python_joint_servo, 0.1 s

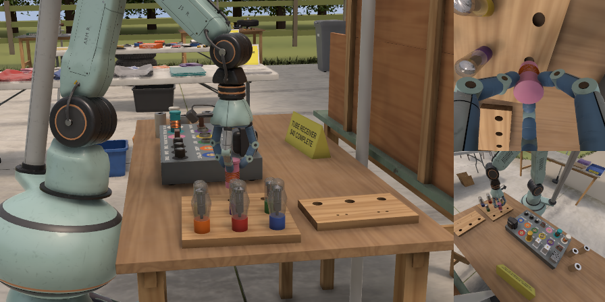R joints 48 -3 127 11 49 -100, 217 -241 104, -1 1 -100, 70 71 0, 27, tips 0 -22 145, 18 10 144, -18 10 144. Torso joints 148. Base. Camera -421 -1279 459, 50 83 -26, 85 -52 -2
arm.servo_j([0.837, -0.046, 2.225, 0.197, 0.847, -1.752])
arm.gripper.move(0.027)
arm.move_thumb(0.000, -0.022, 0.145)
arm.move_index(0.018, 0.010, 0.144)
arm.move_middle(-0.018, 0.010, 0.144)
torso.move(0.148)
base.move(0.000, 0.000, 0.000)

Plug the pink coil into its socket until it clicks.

arm.servo_j([0.824, -0.112, 2.141, 0.173, 0.993, -1.704])
arm.gripper.move(0.012)
arm.move_thumb(0.000, -0.013, 0.141)
arm.move_index(0.005, 0.003, 0.138)
arm.move_middle(-0.006, 0.003, 0.138)
